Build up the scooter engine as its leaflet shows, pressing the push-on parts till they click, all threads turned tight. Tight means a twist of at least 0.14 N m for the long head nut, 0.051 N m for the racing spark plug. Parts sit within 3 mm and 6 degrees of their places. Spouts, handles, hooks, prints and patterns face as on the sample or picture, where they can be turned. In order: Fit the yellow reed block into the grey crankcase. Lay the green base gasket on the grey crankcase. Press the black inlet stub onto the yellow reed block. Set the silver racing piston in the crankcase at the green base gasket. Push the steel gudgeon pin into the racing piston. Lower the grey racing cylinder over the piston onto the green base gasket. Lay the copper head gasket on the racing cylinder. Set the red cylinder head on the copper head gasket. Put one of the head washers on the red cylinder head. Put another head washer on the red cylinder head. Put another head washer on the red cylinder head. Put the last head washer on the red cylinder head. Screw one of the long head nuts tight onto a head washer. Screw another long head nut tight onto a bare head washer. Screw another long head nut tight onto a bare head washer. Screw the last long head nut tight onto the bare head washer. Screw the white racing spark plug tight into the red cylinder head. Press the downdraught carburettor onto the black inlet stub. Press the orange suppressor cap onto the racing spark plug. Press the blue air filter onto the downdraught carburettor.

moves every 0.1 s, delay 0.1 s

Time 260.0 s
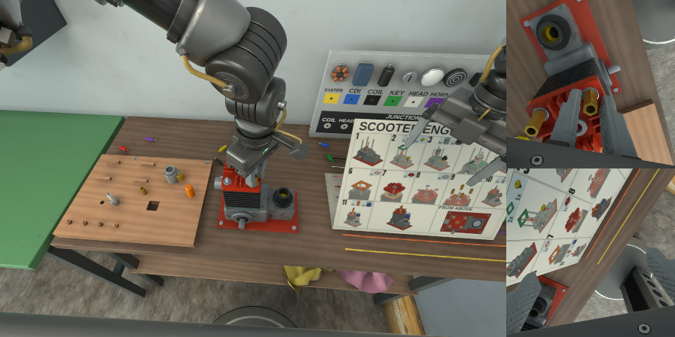C553 R586589324500600500563500422110e628501282 L498609327500600500436500423020e448500319

L498477500500497500505
L493471501500490500500
L484476502500484500500
L473486506500480500500e472490496
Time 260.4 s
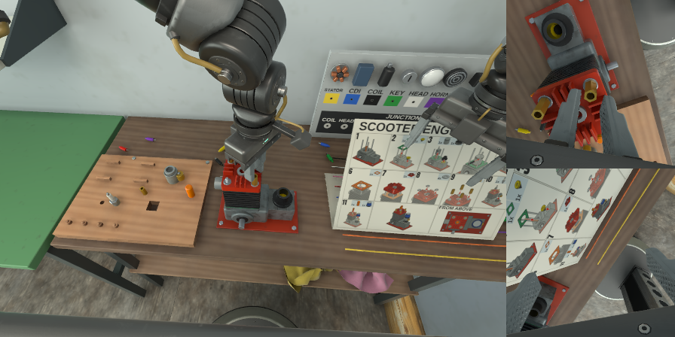C553 R586589324500600500563500422110e628501282 L496600327500600500443500418025e443494315

L463499508500480500500e467497500
L456511510500480500500e464505505
L454517510500480500500e463511508
L455521510500480500500e462516510
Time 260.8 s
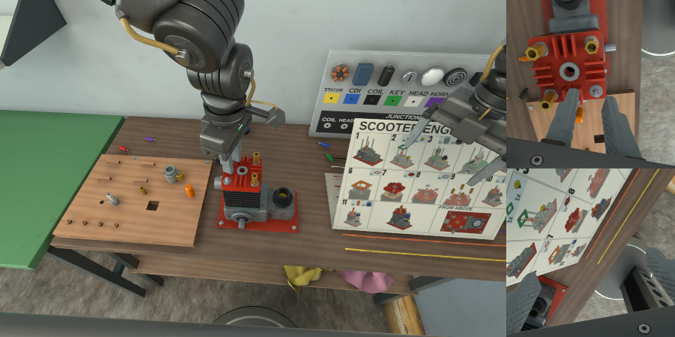C553 R586588324500600500563500422110e628501282 L481601330500600500468500405025e429495317

L456523509500480500500e458525512
L455524509500479500500e456529511
L455524510500479500500e454533509
L455523510500480500500e456529504
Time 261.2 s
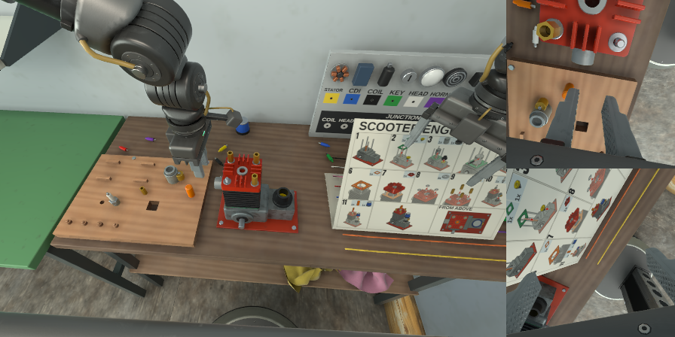C553 R586589324500600500563500422110e628501282 L463610334500600500497500400025e411506321

L455523509500480500500e456532501
L456523509500480501500e458533499
L457523510500480501500e457534496
L455524510500480500500e459533492
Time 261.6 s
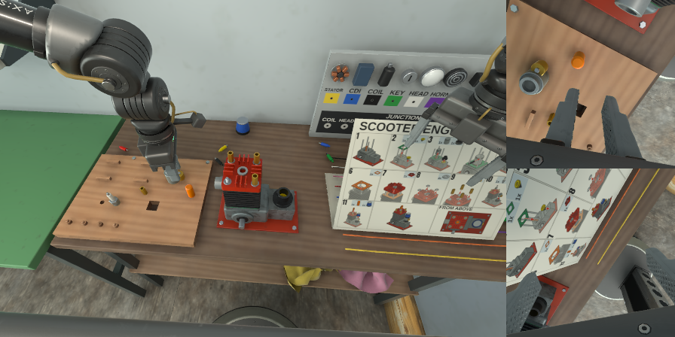C553 R586589324500600500563500422110e628501282 L445620338500600500525500403025e393520320

L456523509500480500500e463527489
L456524509500479500500e467525488
L458525509501480501500e469530488
L462527508501480501500
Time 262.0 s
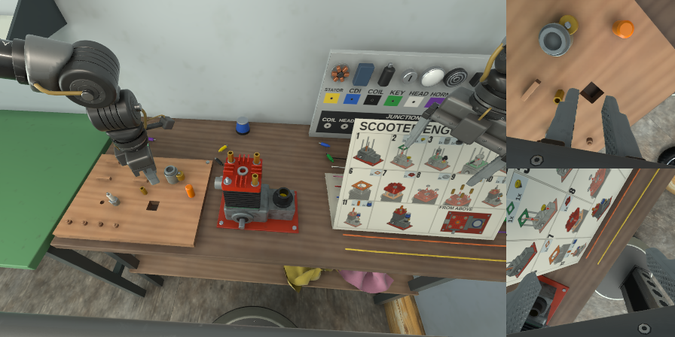C553 R586589324500600500563500422110e629501282 L427629342501600499552499414025e379531315

L469528507500480500500
L480524505500480500500
L490519502500478500500
L497510501501471500500
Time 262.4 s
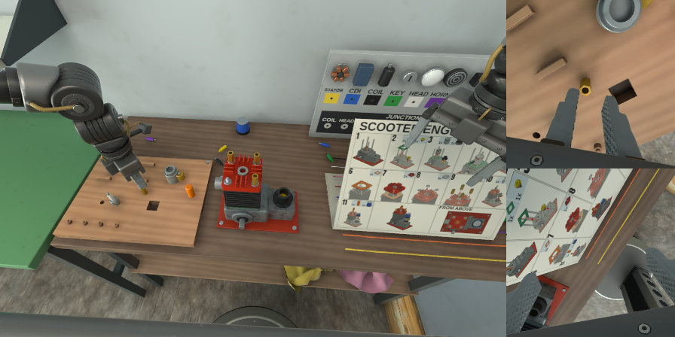C553 R586588324500600500563500422110e629501282 L416640344500600500574500432025e373540313

L500503500501466500500
L501500500500476501500
L500500499500490500500
L500500500500498500500
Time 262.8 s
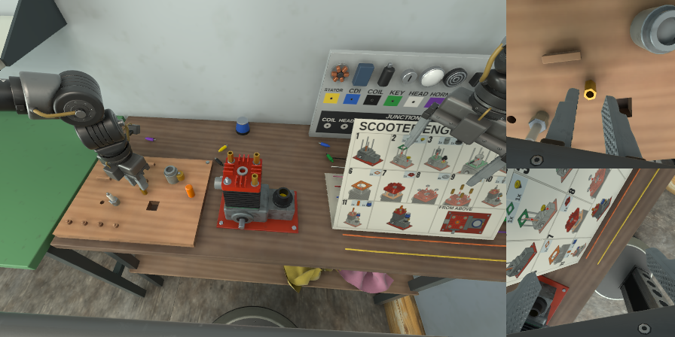C553 R586589324500600500563500422110e628501282 L415642344500600500593500463025e373542313

hold
hold
hold
L500507500
L500515500500501500500
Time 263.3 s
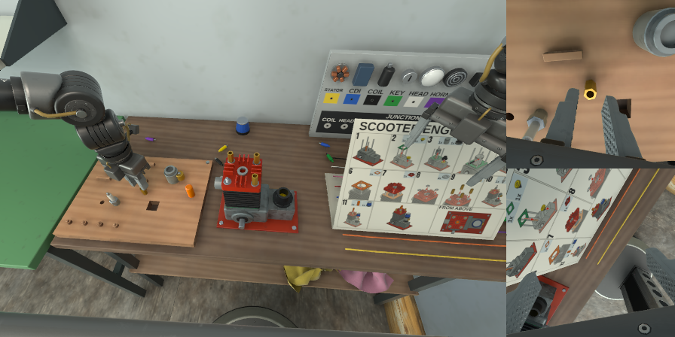C553 R586589324500600500563500422110e628501282 L415642344500600500593500464025e373543313

L499518500
L499514500
L500508500
hold
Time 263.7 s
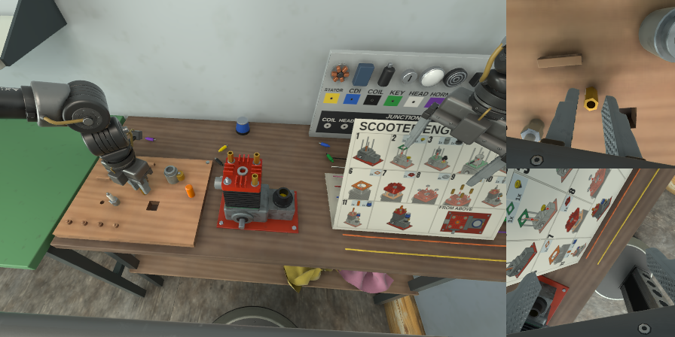C553 R586589324500600500563500422110e628501282 L415648344500600500593500463025e373546313

hold
L500499500500500500474
hold
hold
hold
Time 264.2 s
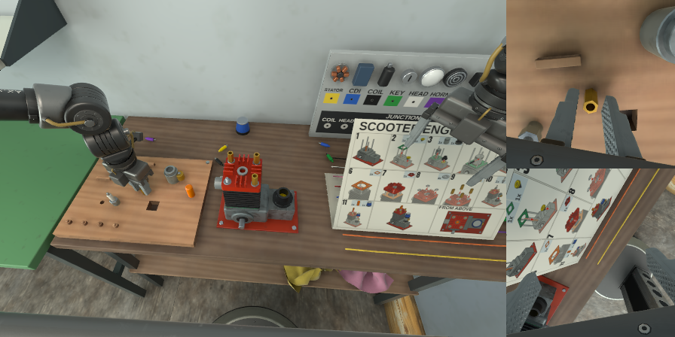C553 R586589324500600500563500422110e628501282 L415648344500600500593500463017e373546314

hold
hold
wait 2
L502490499500496500500
L506479498500491500500e502485500
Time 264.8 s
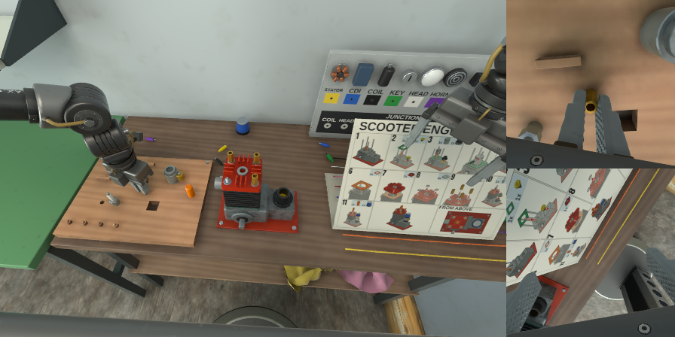C553 R586589324500600500563500422110e628501282 L415648344500600500593500464012e373546313

L517469496500486500500
L528467493500482500500
L537467491500480500500
L539470490499480500500
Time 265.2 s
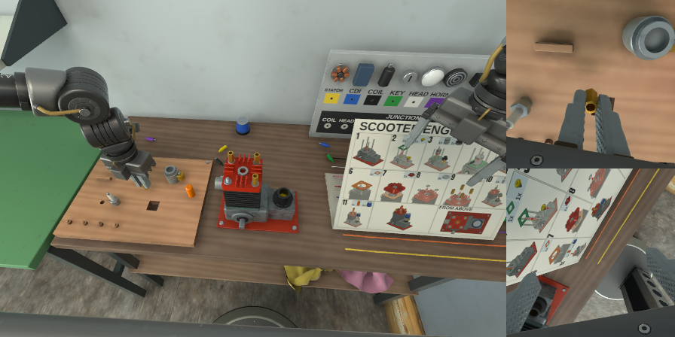C553 R586589324500600500563500422110e628501282 L423636342500600500599500484012e377538316

L540471490499480500500
L541472490500480500500
L542471490500479500500e532477513
L541471489500479500500e536468510
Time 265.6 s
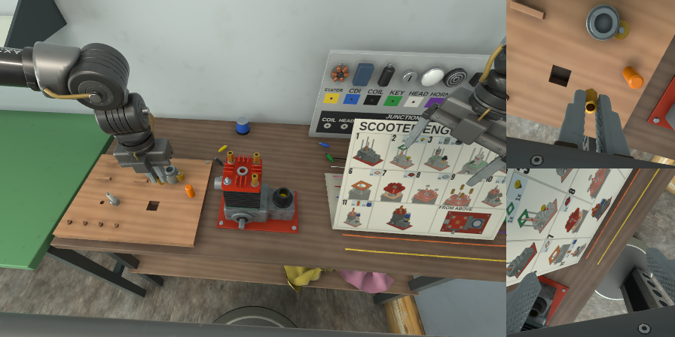C553 R586589324500600500563500422110e628501282 L440624338500600501599500512012e388531321

L541471489500480500500e535466507
L541472489499480500500e535473506
L541471490499479499500
L540472490500479500500
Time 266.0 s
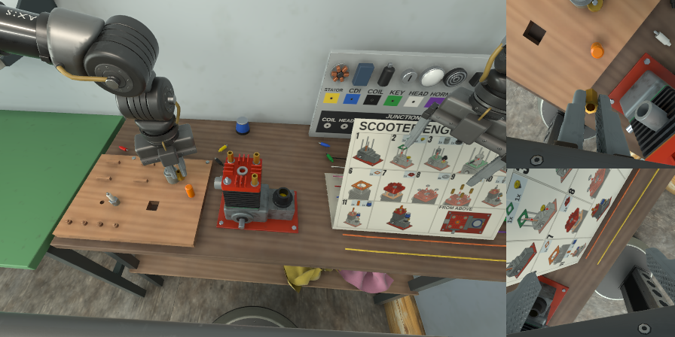C553 R586588324500600500563500422110e628501282 L456612334500600500592500540012e402519324

L541472490500480500500
L541474490500480500500
L539479490500480499500e534481499
L535487491500480499500e534480496
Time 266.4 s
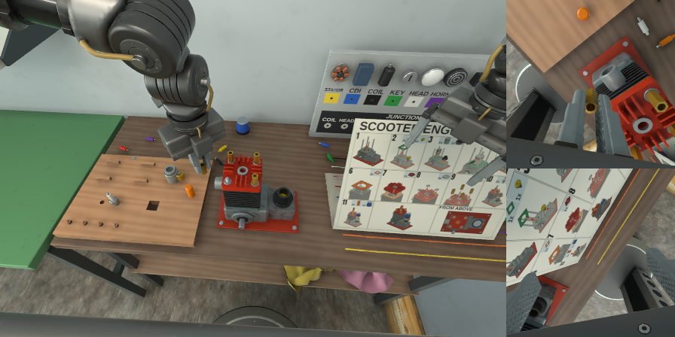C553 R586588324500600500563500422110e628501282 L473601330500600500577500564012e417511325

L524498494500480500500e526489498
L513507497500478500500e515502502
L505507499500471499500e505507504
L501503500500465499500e500505503
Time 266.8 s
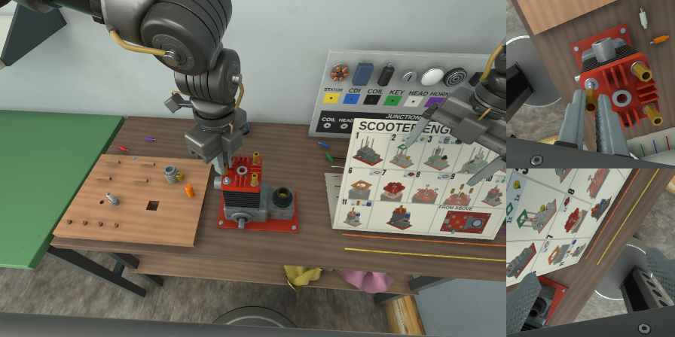C553 R586588324500600500563500422110e628501282 L482601328500600500554500584012e424509325

L499501500500475500500
L499500499499489500500
hold
L500500500500500500500
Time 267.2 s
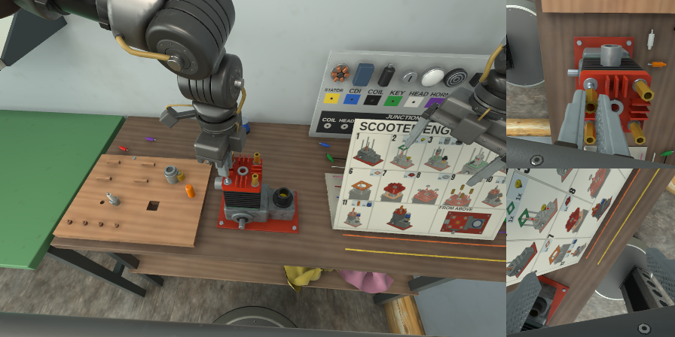C553 R586589324500600500563500422110e628501282 L482602328500600500527500596012e424510325

hold
L500500500
L500501500
L500502500
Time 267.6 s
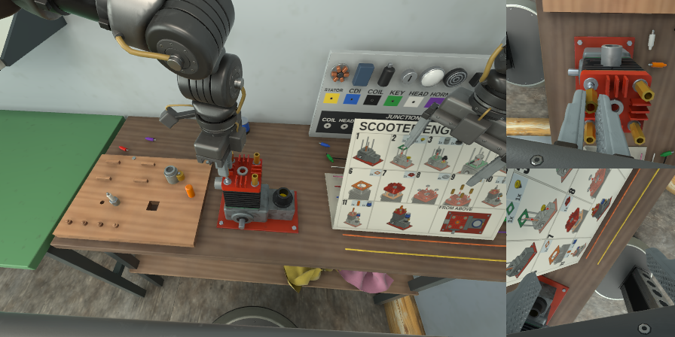C553 R586589324500600500563500422110e628501282 L482602328500600500527500596012e424511325

L499505500
L499506500
L500507500
L500508500
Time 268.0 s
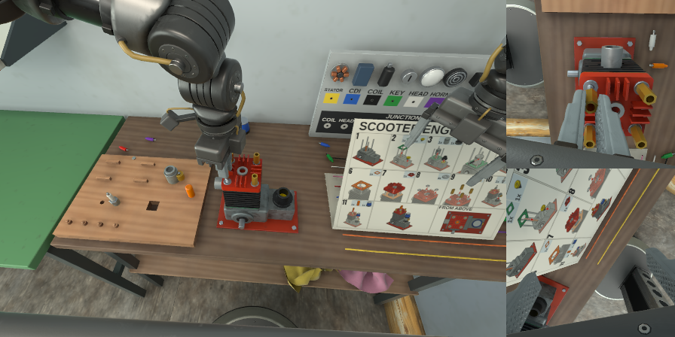C553 R586589324500600500563500422110e628501282 L482604328500600500528500596012e425512326

L500509500
L500509499
L500507500
L500503500
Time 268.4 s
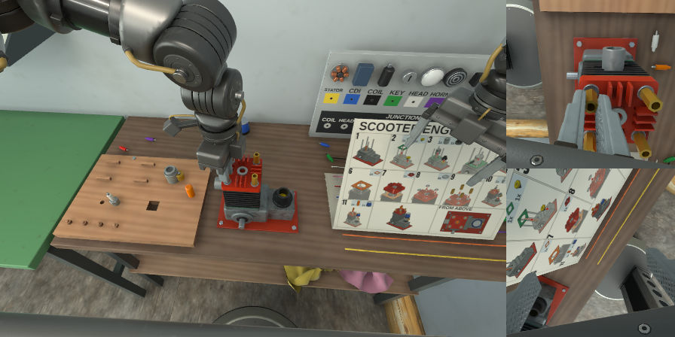C553 R586589324500600500563500422110e628501282 L482607328500600500528500596012e425514327

hold
hold
L500502500500523500500
L500502500500546500500
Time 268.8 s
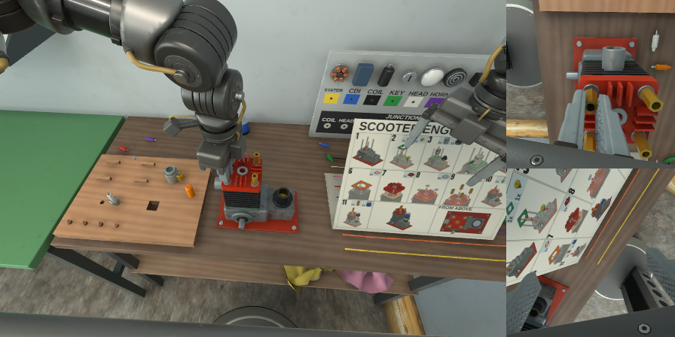C553 R586589324500600500563500422110e628501282 L482607328500600500537500593012e425514327

L500502500500559500500e502494498
L500502500500560500500
L500502500500560500500
L500502500500560500500e502495497
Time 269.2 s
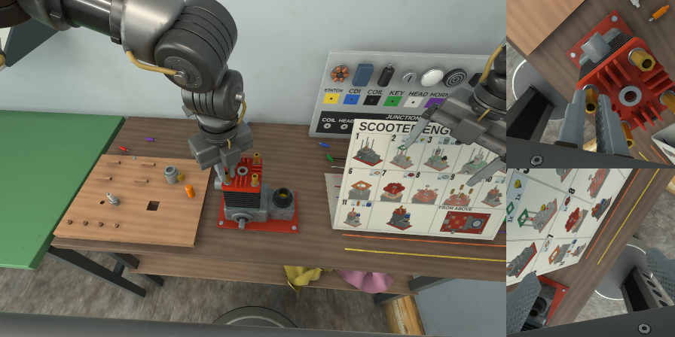C553 R586589324500600500563500422110e628501282 L482607328500600500593500536012e426512326

L500502500500560500500
L500502500500560500500
L500502500500560500500e503494498
L500502500500560500500
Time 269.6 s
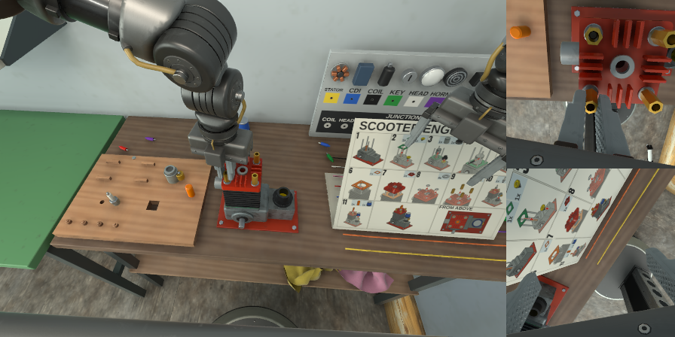C553 R586588324500600500563500422110e628501282 L482607328500600500590500456012e427509325

L500502500500560500500
L500502500500560500500e503495497
L500502500500561500500
L500502500500560500500
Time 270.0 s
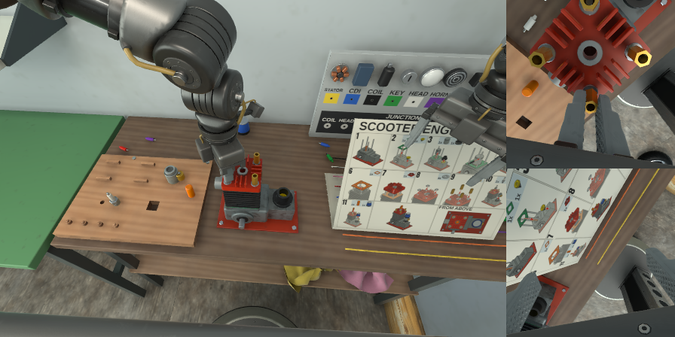C553 R586588324500600500563500422110e628501282 L482607328500600500528500404012e428507324

L500502500500561500500e504494497
L500502500500561500500
L500502500500560500500
L500502500500560500500
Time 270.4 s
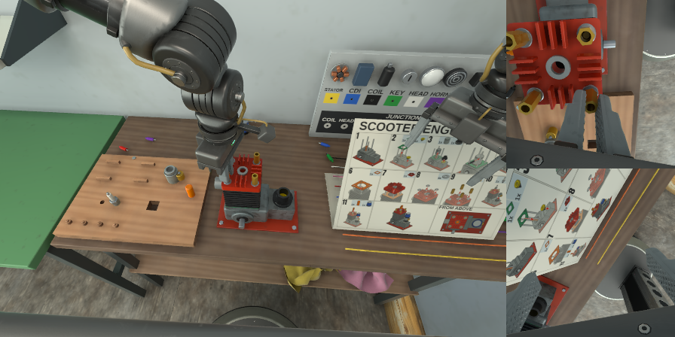C553 R586588324500600500563500422110e628501282 L482607328500600500446500416012e429505323

L500502500500560500500e505494497
L500502500500559500500
L500502500500549500500
L500502500500537500510
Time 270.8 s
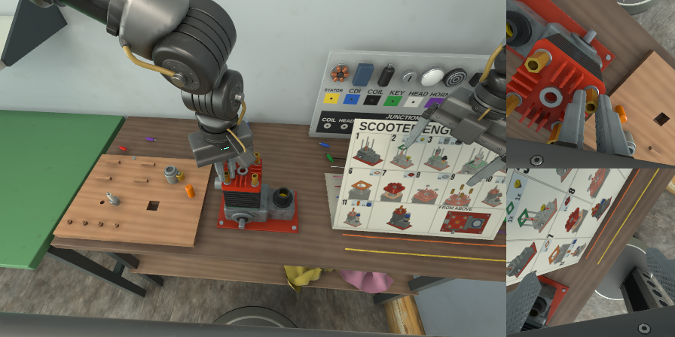C553 R586589324500600500563500422110e628501282 L482607328500600500403500477012e430503322

L500502500500522500509
hold
hold
L500500500
